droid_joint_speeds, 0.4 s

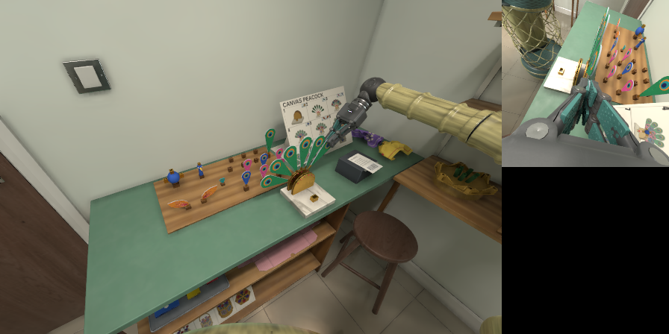R joints 102 50 78 74 -36 -96 -96, 795 -304 192, -38 61 -69, 86 51 -1, 2. Torso joints 497. Base. Head 0 39. Camera 137 -1 596, 78 0 -63, 0 -100 0

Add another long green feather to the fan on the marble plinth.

[-0.01, 0.00, -0.01, 0.03, 0.00, 0.03, 0.00, 1.00, 0.000, 0.000, 0.000, 0.000, 0.00, 0.00]
